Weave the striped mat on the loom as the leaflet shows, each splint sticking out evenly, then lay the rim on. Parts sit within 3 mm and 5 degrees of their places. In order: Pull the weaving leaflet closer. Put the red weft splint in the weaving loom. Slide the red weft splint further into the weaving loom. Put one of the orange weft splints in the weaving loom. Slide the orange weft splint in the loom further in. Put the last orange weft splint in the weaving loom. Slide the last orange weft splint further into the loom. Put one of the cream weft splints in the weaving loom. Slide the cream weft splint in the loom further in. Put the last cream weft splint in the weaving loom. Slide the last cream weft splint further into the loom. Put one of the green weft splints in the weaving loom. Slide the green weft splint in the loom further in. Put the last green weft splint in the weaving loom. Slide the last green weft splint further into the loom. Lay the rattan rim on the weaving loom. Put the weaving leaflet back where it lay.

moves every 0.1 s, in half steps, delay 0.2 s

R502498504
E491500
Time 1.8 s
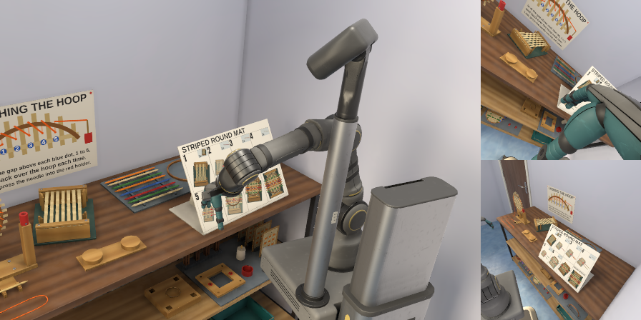C527 R495668505500600500457500590081t513490603i518589604m503590605e570620532

E467500
E433499
E400499
E377498
E369498
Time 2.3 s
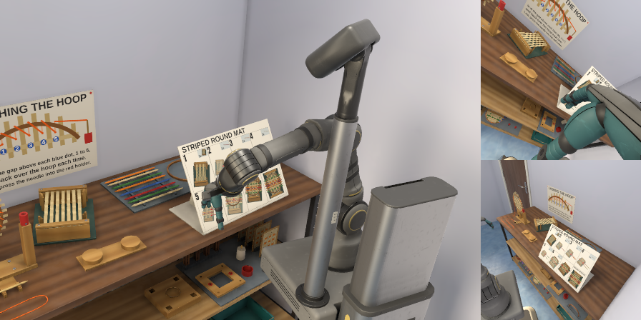C527 R495667505500600500457500590081t513490603i518589604m503590605e570620532

E377498
E400499
E435499
hold
hold
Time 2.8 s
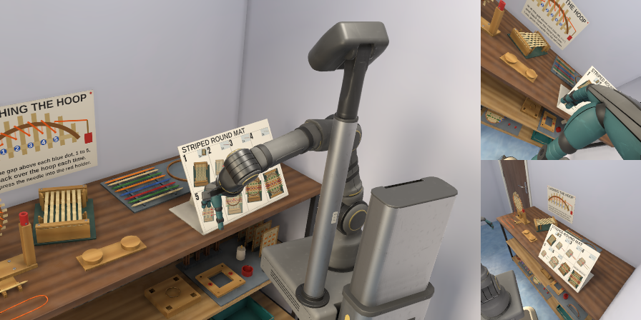C527 R495667505500600500457500590081t513490603i518589604m503590605e570620532

hold
hold
hold
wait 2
B503504504
B510513511
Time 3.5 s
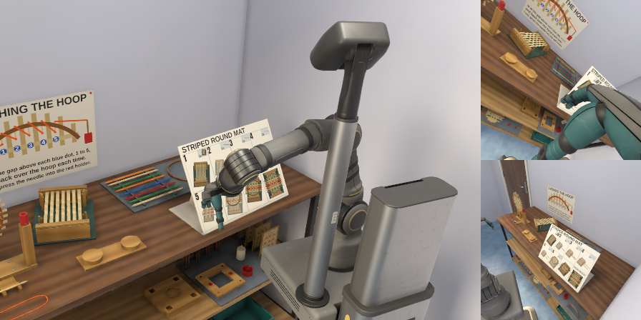C527 R495667505500600500457500590081t513490603i518589604m503590605e570620532

B518524520
B525534528
B530541534
B534547539
B536551543
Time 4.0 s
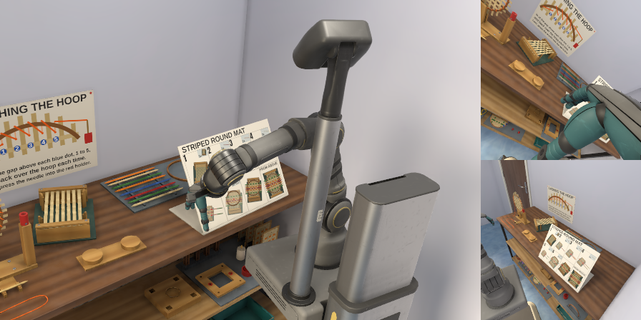C527 R483667501500600500451500587081t513490603i518589604m503590605e559620533

B537553544
B536551542
B533546539
B528539533
B523531526
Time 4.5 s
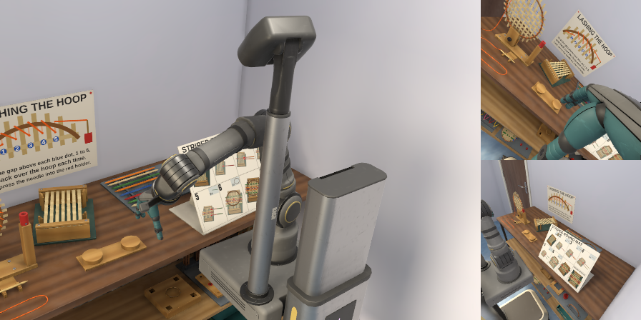C527 R456668489500600500438500579081t513490603i518589604m503590605e527620532

R504498502 B516521518
B507510509
hold
hold
hold
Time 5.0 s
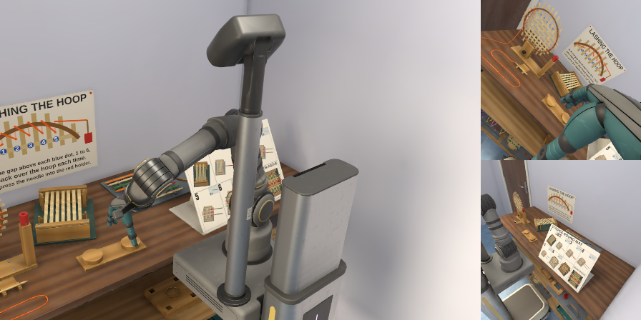C527 R445668482500600500433500574081t513490603i518589604m503590605e509620530

hold
R497496521498500499500t500504501i500496501m500496500
R494492545497500498500t500510501i500490501m500490500
R488488581495500497500t500511501i500488501m500488500
R482484610494500494500t500513500i500488500m500488500
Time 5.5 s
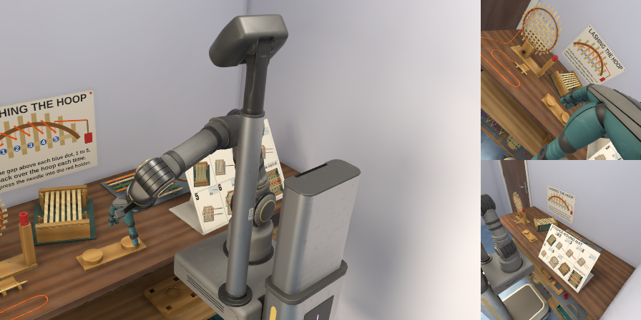C527 R445667483500600500433500574081t513492604i518586605m503588605e510620530

R480482630492500493500t500511500i500489500m500488500
R478480640492498493500t500501500i500501500m500499500
R477480642492498493500t500512500i500492500m500495500
R478480645492500493500t500503500i500498500m500498500
R478480645493500491500m500495500
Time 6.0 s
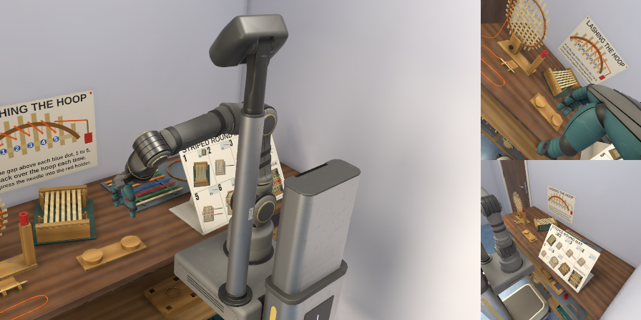C527 R442664505504600495433506574055t513505605i518573606m503573605e517617541

R478480645493500491500t500505499i500497499
R478480645492500493500t501520496i500487498m500493499
R482482645492500493500t500504500i500497500m500498500
R487482645492500493500t500495500i500503500
R493484647492498493500e506502517
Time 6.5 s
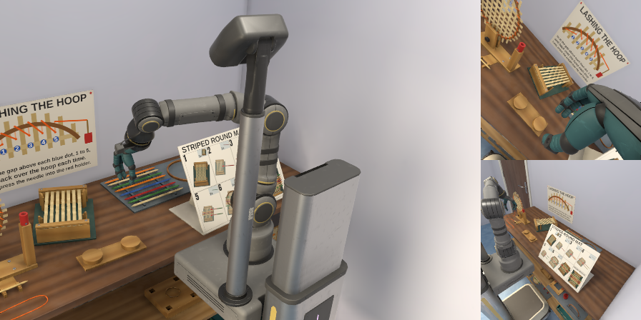C527 R437660534510599490433514573031t513521603i518562605m504566605e525617549

R500484646492498493500m500501500
R507486646491498492500
R517488645492500490500
R525490644492500490500
R536492641492500490500
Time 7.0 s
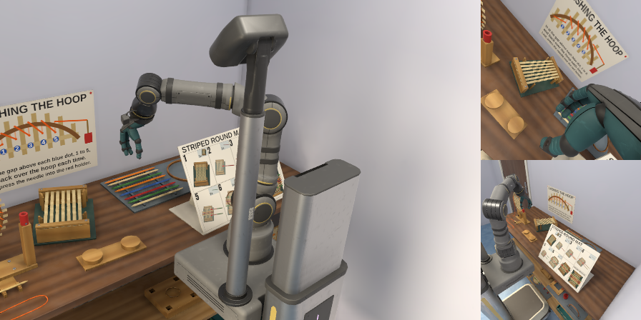C527 R436657563515597483433523571044t513512604i518568605m503567605e526617552

R545496640491500492500
R556498635491500492500
R565500631491498492500
R573500624492498490500
R581502619492498490500
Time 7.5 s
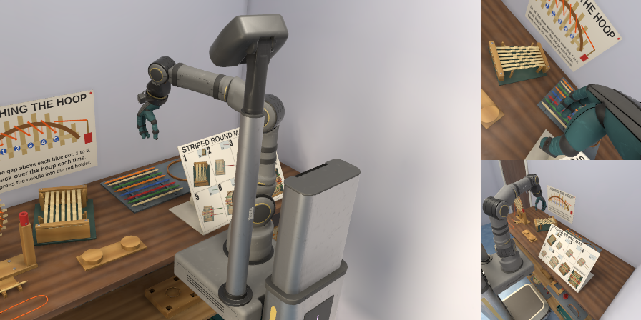C527 R444656590521595477435532569044t513511604i518568605m503567605e523617552

R586504615492500490500
R588506614492500490500
R591506614490500489500e411514510
R591506614492498490500e400522528
R589508610492498490500
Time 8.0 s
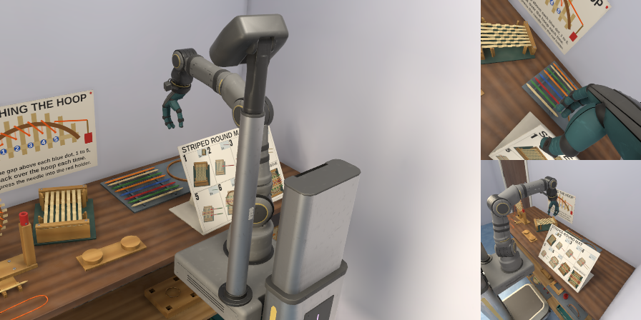C527 R461657614528591471437540566044t513511604i518568605m503567605e516617552

R588510607493498491500
R585516601
R581518596498498496500
R578522588
R573522582498500499500
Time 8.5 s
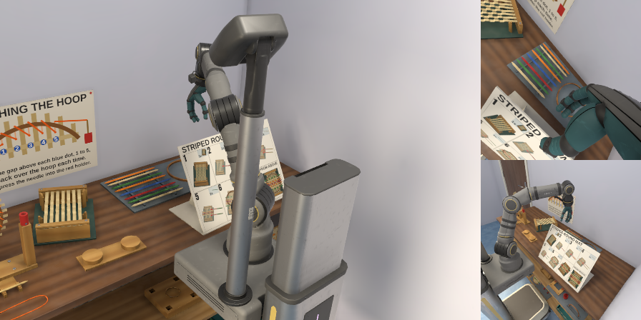C527 R479659635533588466439547563044t513511604i518568605m503567605e499623561

R564520570
R550518557
R533512535
R517506519
hold
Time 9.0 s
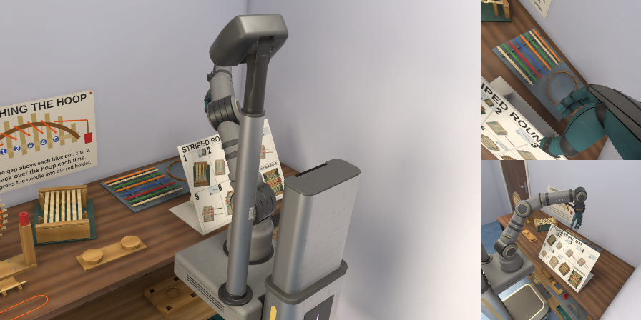C527 R492663650533587465439548562044t513511604i518568605m503567605e498630576

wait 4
R500498500
hold
hold
R508516498t500505500i500495500m500495500
R519534495
R527552490e495486474
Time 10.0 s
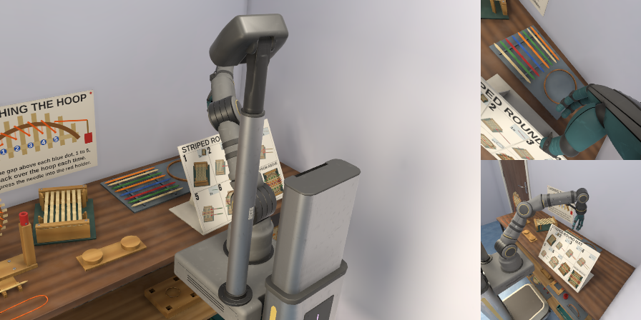C527 R493663651533588465439548563044t513511604i518568605m503567605e498631578

R532562484500502500500t500504500m500499500e495484469
R530566480t501513498i500492499m500496499
R528566477t500501500i500499500m500499500
R525560477t500508499i500494499m500496499
R521552480t499494501i500503500m500501500
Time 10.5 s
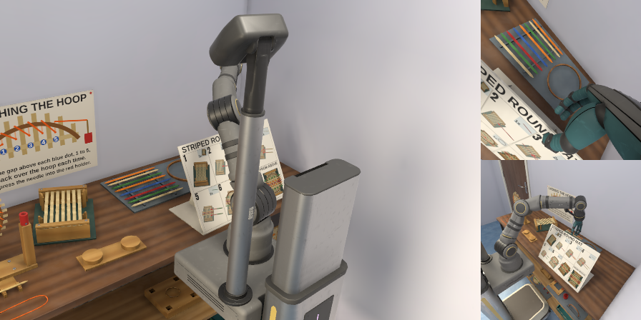C527 R498673649533588465439548563031t513519604i518562605m504562605e498628574

R514534487i500503501
R507518492i500504501
hold
hold
hold
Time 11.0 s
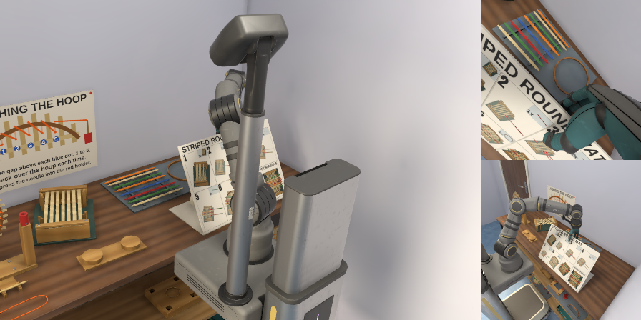C527 R501682646533588465439548563031t512518604i518562605m504561605e499626570

Rt500503500i500497500m500498500
Rt500505500i500495500m500496500
Ri500495500
Rt500504500i500495500m500496500
Rt500504500i500495500m500496500
Ri500495500m500496500
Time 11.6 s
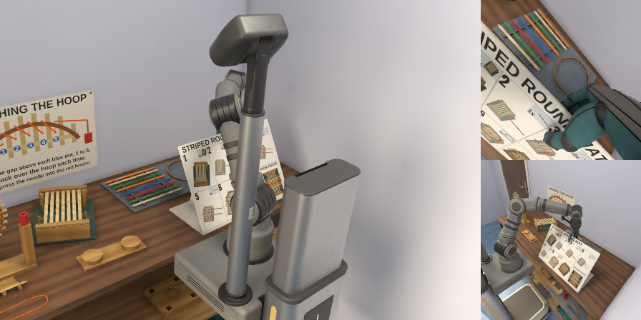C527 R501682645533588465439548563027t512520604i518559605m504559605e499626570

Rt500503500i500495500m500496500
Rt500503500i500495500m500496500
Rt500504500i500495500m500496500
Rt500504500i500494500m500496500
Rt500504500i500494500m500496500
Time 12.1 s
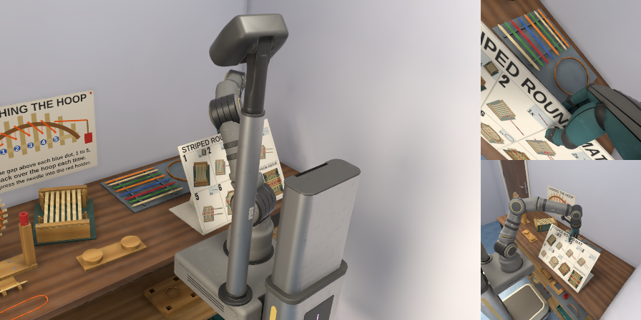C527 R501682645533588465439548563014t513525604i518551606m504553605e499626570

Rt500504500i500494499m500496500
Rt500504500i500498499m500496500
Rt500504500m500496500
Rt500504500m500496500
R509494493t500501500m500499500
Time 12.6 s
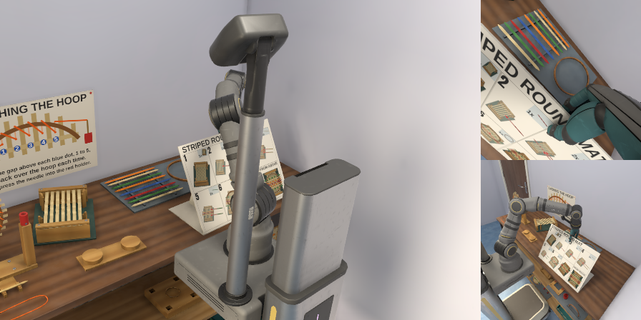C527 R501682645533588465439548563003t513531604i518544605m504547605e499626570

R516488484t501512496i499491497m500497498
R525482477t503523488i498483492m500493495
R527478474t504530483i498479489m501490494
R524472479
R516464484i497479489m501490495
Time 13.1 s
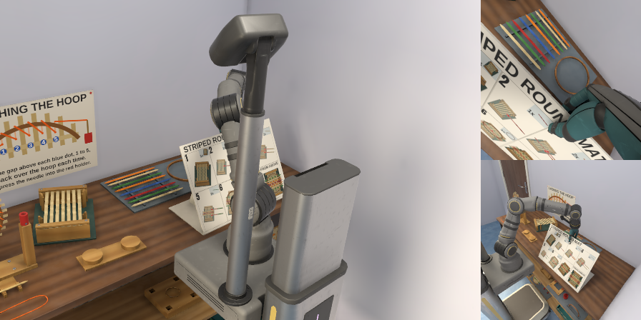C527 R503681644533588465439548563000t513534604i518544605m503545605e501624568

R510458492
R503458495
R501470498
R500482500
hold
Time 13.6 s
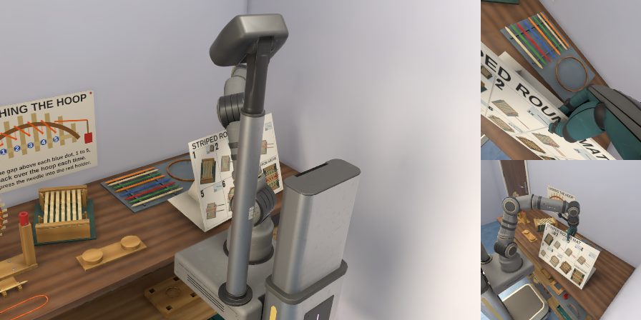C527 R507674640533588465439548563000t513534604i518543605m506545604e504622564

Rt505530483
hold
hold
R514498513
R530498524500502500500
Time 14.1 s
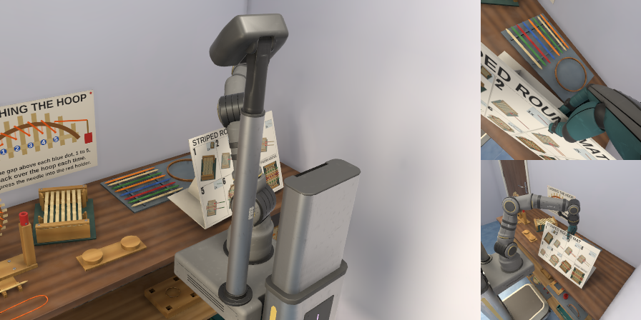C527 R507672640533588465439548563000t513534604i518543605m506544604e505622564

R548498537501504498500
R560498544501506498500m498489494
R565500547
R567500551500506500500
R567500551
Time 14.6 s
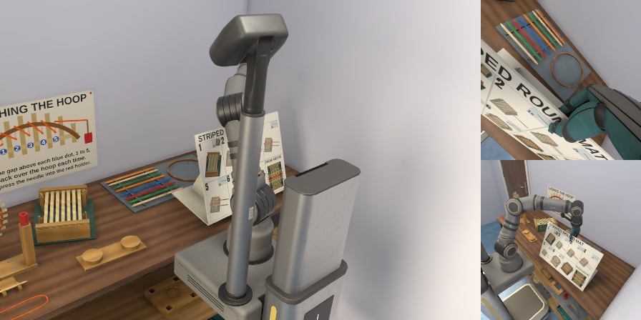C527 R513672645533588465441548564000t513534604i518543605m506544604e504624570

R569498552500506500500e518540568
R567498551500506500500
R567500548
R556510542500504500500
R544518532
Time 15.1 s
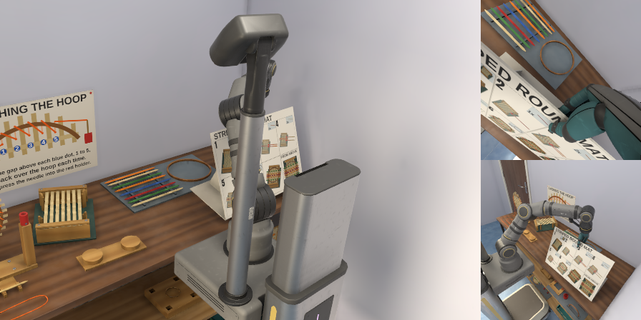C527 R526672655531588463443548567000t513534604i518543605m506544604e507631583

R525526521
R509528512501502498500
R495526513
R485522517t506530483
R478518522
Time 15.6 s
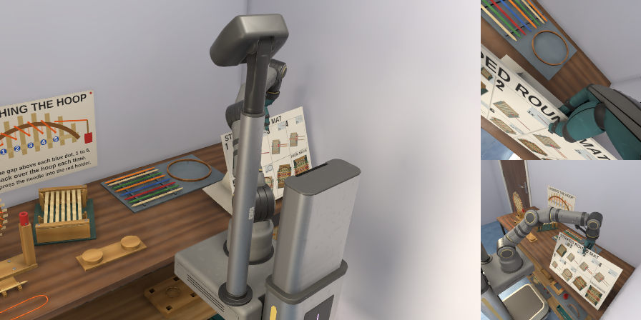C527 R535676662530588463444548568000t513534604i518543605m506544604e511636591

R477516524
R477516524
R478516522
R481516521
R482514519
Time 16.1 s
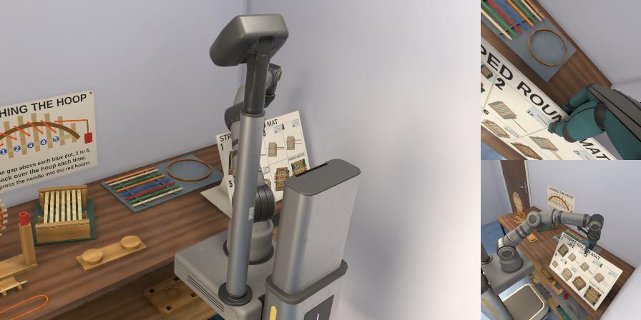C527 R531680666531588463445548568000t513534604i518543605m506544604e511639594

R487510514
hold
R496502502
hold
hold
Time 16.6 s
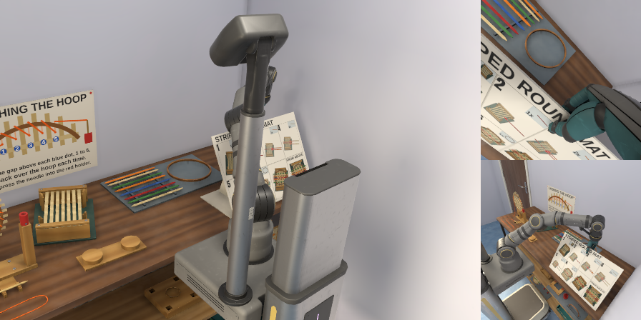C527 R528683669531587463445548568000t513534604i518543605m506544604e511642596

Rt503516493i499490496m499494497
Rt500501500i500501500m500500501
Rt500499500m500501500
R499502502t500499500i500502500m500502500
Rt500499499i500502500m500503499
R500502500t501499499i500503500m501503500
Rt500493499i500510500m500509500
Rt500486500i500515500m499514501
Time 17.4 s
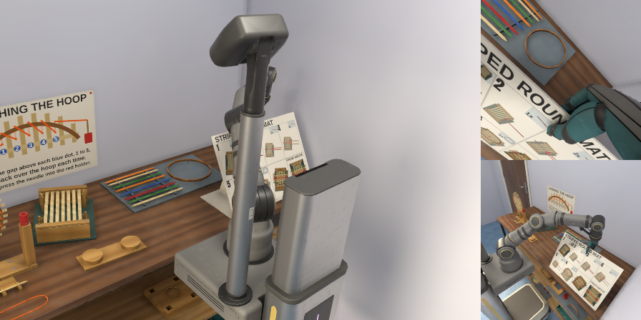C527 R528683669531588463445548568003t513530605i518545605m506546604e511642596

Rt500486500i500514500m498513501
Rt500492500
Rt500497500i500504500m498503500
hold
Rm499501500
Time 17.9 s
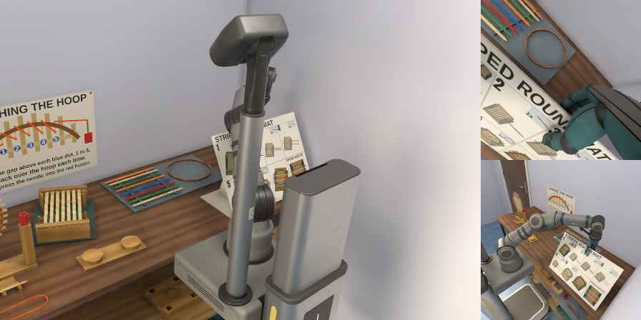C527 R528683669531588463445548568032t513517604i518560605m505561605e511642596

hold
R491492499
R479480497
R465466493
R450454490
R443446487
R438442487
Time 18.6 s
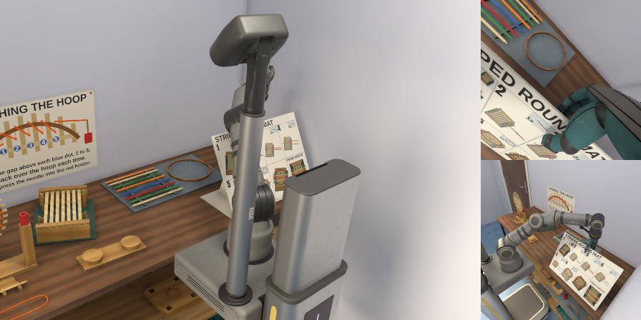C527 R525681669531588463445548568034t513516604i518562605m504562605e510642596

R430444480501500503500
R418452470504498505500
R402460457508498507500e449460440
R392474444511496509500e443448416
R385482435512496512500e449444401
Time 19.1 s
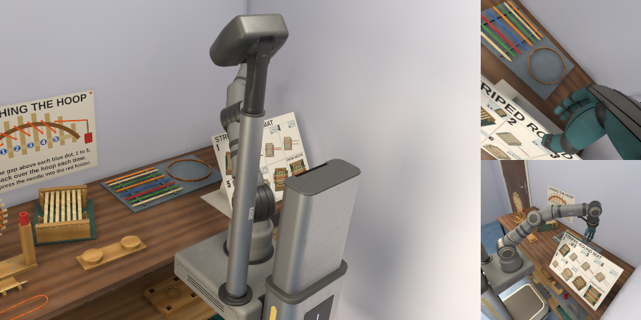C527 R512670665530588464444547568034t513516604i518562605m504562605e507639592

R382488429514496513500e464444395
R380490428513496514500
R380492428513496514500
R380496432513496514500
R377504437515496514500
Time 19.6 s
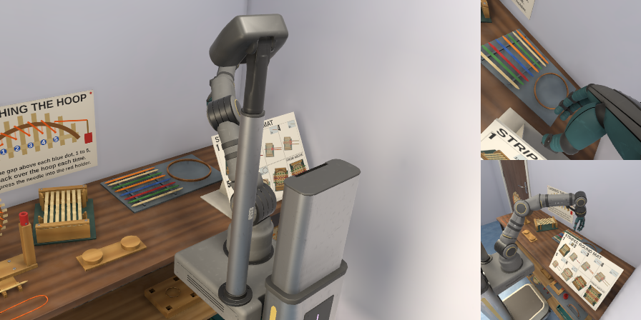C527 R489666653524593472440537571034t513516604i518562605m504562605e497628573

R376520451515496514500
R378540468518496517500
R383560487518498517500
R390576503519498518500e470508485
R395586513519500518500e456516495
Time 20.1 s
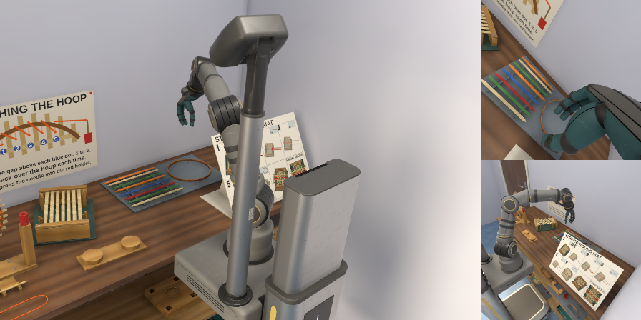C527 R466667642517597482435525572034t513516604i518562605m504562605e499622558

R403590520519500518500e454522503
R414582519518500517500e458524508
R433568519515500514500
R455548513510500511500
R476526509
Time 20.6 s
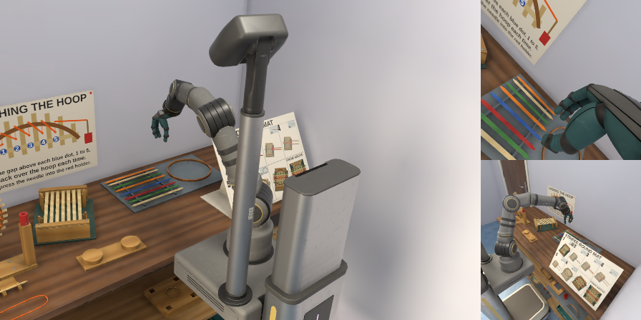C527 R442685643504600496432506573034t513516604i518562605m504562605e491626557

hold
hold
hold
hold
hold
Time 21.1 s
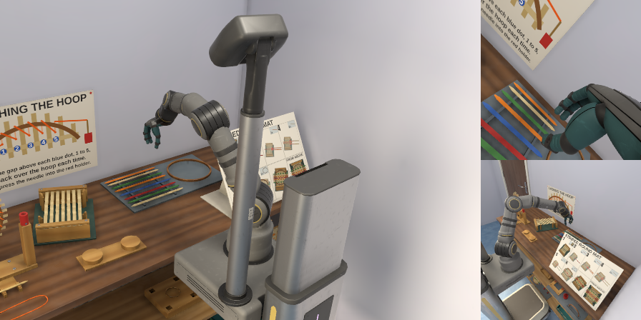C527 R436691645499600500432500574034t513516604i518562605m504562605e488628558

Ri500502501m500499500
Rt500494501i499508501m500491495
Rt500485501i497518501m500481483
Rt500477500i496523499m501476467
Rt500479498i496519497m502484464
hold
Rm500498491
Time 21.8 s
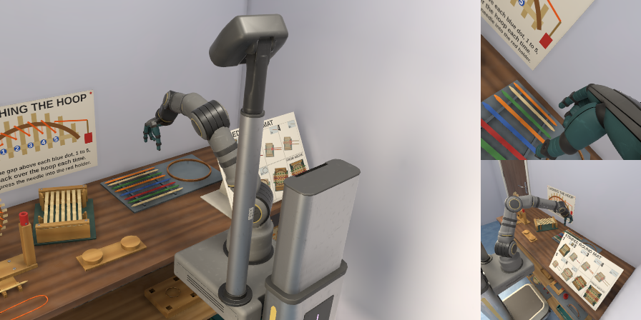C527 R436691645499600500432499574050t513499605i515582606m504539581e488628558

Rm500500496
hold
R500502500
R500514500e498514499
R500532500e498532499
R502550501e498548499
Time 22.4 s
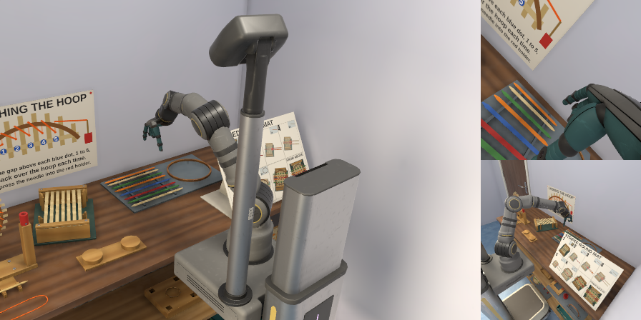C527 R436691645499600500432499574061t513490603i513589604m505537563e488628558

R502562501e499556502
R501566503e499558502
R501562503e499558502
R500554500e500556500
R500542500e502552497
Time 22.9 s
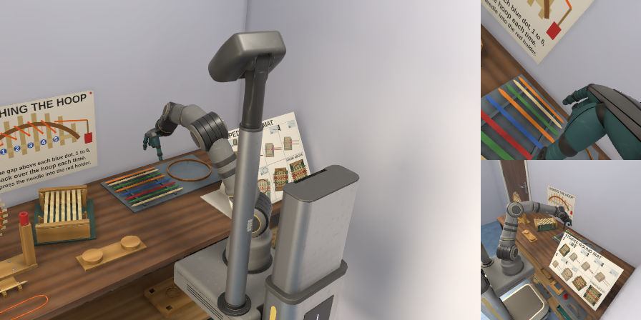C527 R436702645499600500432499574061t513490603i513589604m505537562e488636558

Re502534497
hold
hold
hold
R502516501t500507501i500492501
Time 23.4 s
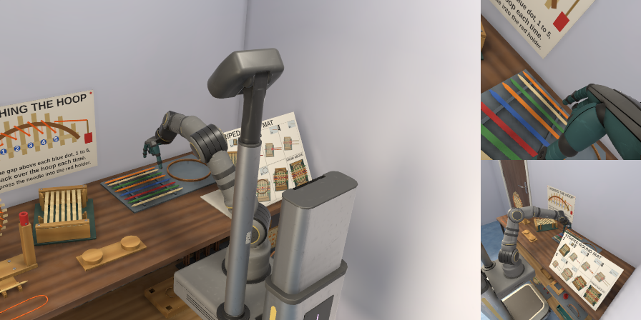C527 R436708645499600500432499573061t513490603i513589604m505537562e488645558

R502532501t500511498i500487495
R502556501t500514493i500484489
R502574501501502498500t500513487i500488487
R503586502t500510489i500490492
R503590502t501511493i501490497
R503578502t501510497i501490499
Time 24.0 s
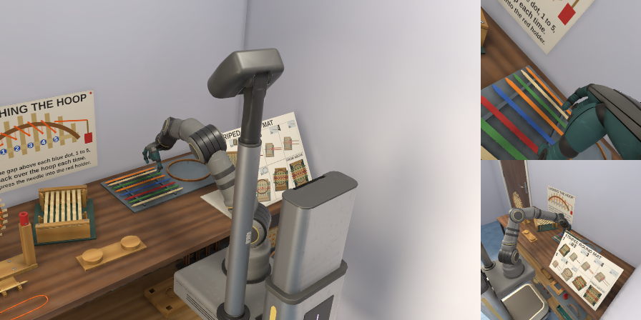C527 R436715645499600500432500574037t513505598i513571595m505537562e487646560

R502562501t501509499i502488500
R502538501t501510499i501495500
Ri500495500
Ri500497500
Rt499499500i500497499
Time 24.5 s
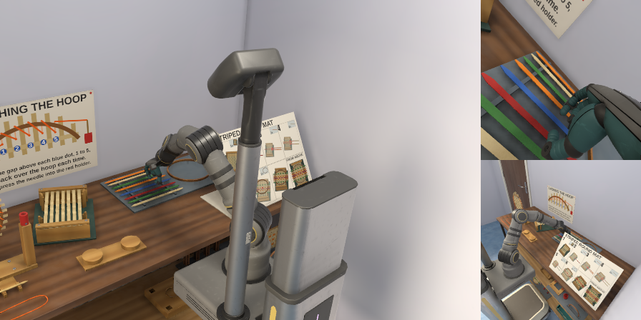C527 R436730645500600500433500574015t514519591i515556592m505537562e485649564

Rt500501498i502491496m500500498
R500500500t500501500i500499500m500499500
Rt500503499i500497499m500499500
Rt501509497i501494498m500500498
R500508500498500499500t500501501i499503501m500501501
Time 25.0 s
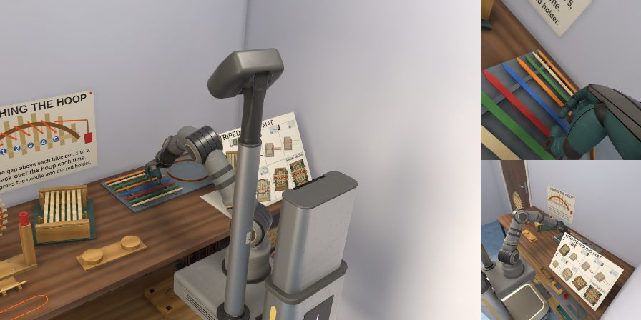C527 R436731645500600501433500574007t514524589i516549590m505537561e485649564

R503524499
R503538499i499506502m500500502
R501544498
R501536498
R501524498
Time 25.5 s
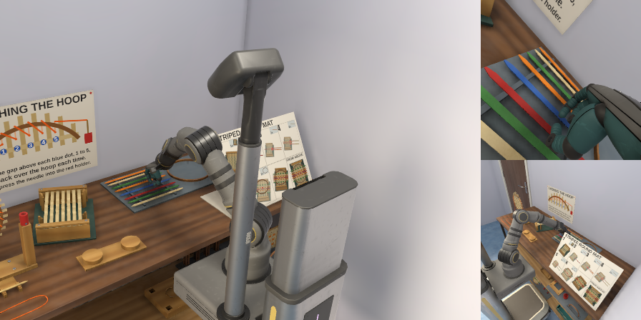C527 R436733645500600500433500574005t515527590i515552591m505537562e484650565

hold
hold
hold
hold
Rt500506500i500495500
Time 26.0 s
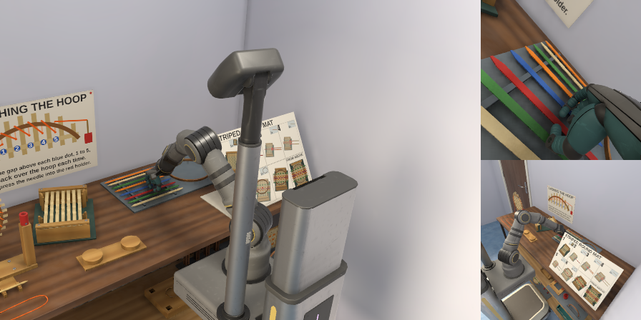C527 R437739645500600500433500574007t514526591i515553591m505537563e484651567

R501498503
hold
Rt500503500i500495500
R500498500t500498499i500499499
Rt501501498i501497498m500500498
Rt501503497i501496497m500500497
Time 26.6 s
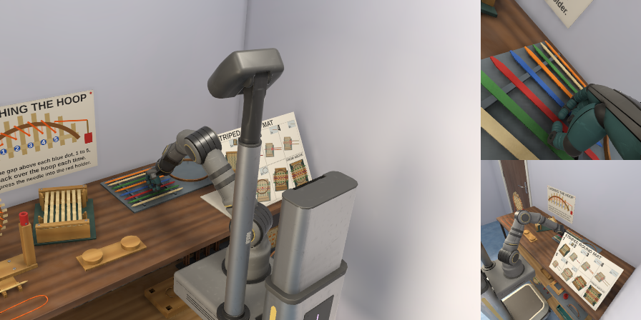C527 R437739645500600500433500574000t514531591i515549592m505536562e484651567

hold
R502498501t500505498m500500497
R502492501m500500497
R502482501
R502470501m500500497
